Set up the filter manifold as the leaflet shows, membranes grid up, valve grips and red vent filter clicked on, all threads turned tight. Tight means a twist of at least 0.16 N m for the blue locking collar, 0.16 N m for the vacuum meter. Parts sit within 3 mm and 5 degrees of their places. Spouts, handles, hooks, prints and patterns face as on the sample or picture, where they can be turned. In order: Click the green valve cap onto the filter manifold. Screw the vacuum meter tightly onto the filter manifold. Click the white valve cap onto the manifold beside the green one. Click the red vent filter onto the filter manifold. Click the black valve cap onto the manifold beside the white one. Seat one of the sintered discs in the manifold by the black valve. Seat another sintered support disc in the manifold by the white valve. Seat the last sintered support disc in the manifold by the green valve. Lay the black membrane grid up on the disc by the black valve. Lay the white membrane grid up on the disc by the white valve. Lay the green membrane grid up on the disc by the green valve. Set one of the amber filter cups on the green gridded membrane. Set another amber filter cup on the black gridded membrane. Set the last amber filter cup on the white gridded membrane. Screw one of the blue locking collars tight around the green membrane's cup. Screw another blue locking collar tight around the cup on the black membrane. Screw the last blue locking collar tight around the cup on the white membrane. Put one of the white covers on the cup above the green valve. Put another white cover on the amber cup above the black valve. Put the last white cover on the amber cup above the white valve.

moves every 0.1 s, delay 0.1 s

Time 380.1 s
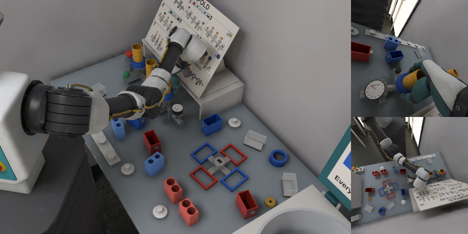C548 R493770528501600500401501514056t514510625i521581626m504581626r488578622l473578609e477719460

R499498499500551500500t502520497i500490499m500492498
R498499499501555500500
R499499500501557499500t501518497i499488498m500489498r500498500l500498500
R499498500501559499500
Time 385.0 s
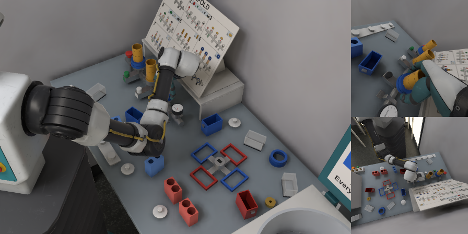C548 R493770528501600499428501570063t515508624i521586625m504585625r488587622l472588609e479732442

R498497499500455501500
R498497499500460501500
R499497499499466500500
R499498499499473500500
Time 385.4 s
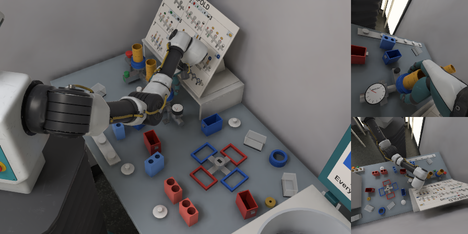C548 R493770528501600500401501511063t515508624i521586625m504585625r488587622l472588609e477719461

R498499498500482500500
hold
hold
hold
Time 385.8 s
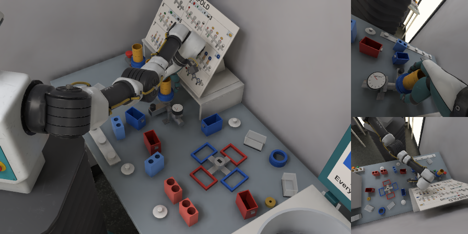C548 R493770528500600500401500483063t515508624i521586625m504585625r488587622l472588609e474708470

Rt500506500i500495500m500495500r500496499l500495500
R498498499500502500500
R498498499500507500500i500495500m500495500r500495500l500496500
R499498499500512499500t500499500i500495500m500495500r500495500l500496500
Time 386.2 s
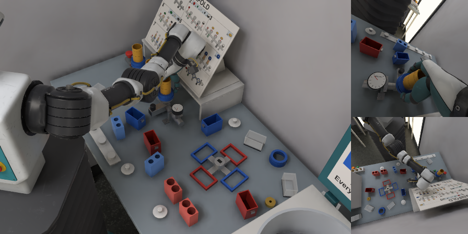C548 R493770528500600500401500484056t515511624i521582625m504582625r488584621l472584609e475708470

R499498498500521499500t500500501i499500500m500501500r500494500l500495500
R499498498500530500500t501508500i499497500m500499500
R500499498501536500500t501516498i499493499m500497499
R499499499501543500500t501520497i500489499m500495499
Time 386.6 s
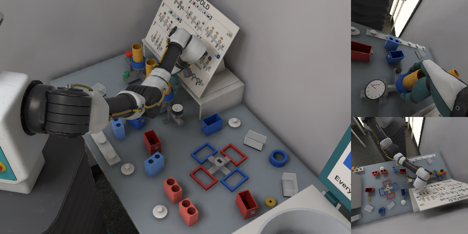C548 R493770528501600499401501513056t515511625i521582626m504581625r488577621l472578609e477719461

R498499499501550500500
R498498499500555500500t502519497i499487498m500493499r500498500l500498500
R498498499500556500500
R498498500501558499500
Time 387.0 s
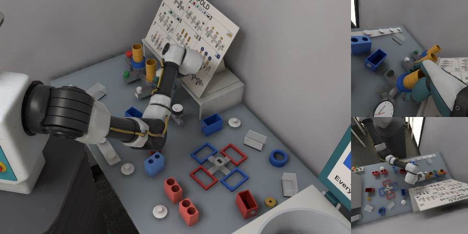C548 R493770527501600499431501573052t514514624i521581625m504581625r488576621l472578609e479733441

R499498499501558499500
R499498499501558499500
R499498499500556499500
R499498499500556499500
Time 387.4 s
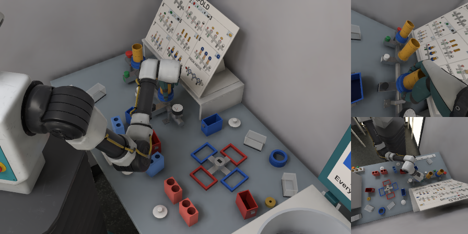C548 R493770528500600500507500600052t514514624i521582625m504581625r488575621l472576609e466743431

R499498499499557499500
R499497499499550499500
R499497499499539499500
R499497499500530499500
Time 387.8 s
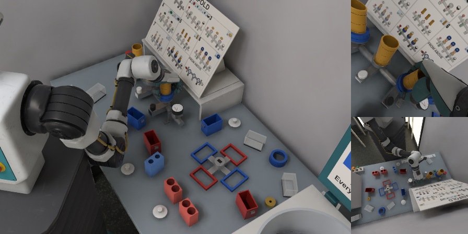C548 R493770528499600500575500566052t515514624i521582625m504581625r488575621l472576609e448744438

R499497499500527499500
R499497499499527499500
R499497499499527499500
R499497499500526499500t499518498m500493499
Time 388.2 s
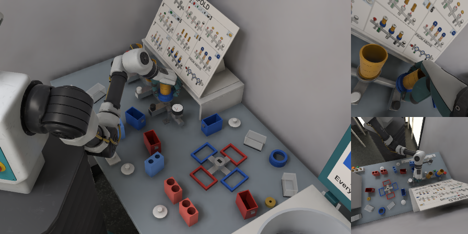C548 R493770528500600500595500530052t516514624i521582625m504581625r488575621l472576609e444741446

R499497499500526500500
R499497499500527500500
R499497498500526500500
R499497498500527499500
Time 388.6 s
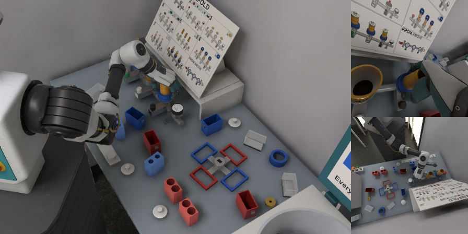C548 R493770528500600500600500493052t514513625i521581625m504581625r488575621l472576609e443736454

R499497498500526499500t503519497i499488499
R499497498500527500500
R499497498500527500500
R498497498500523500500t507519498
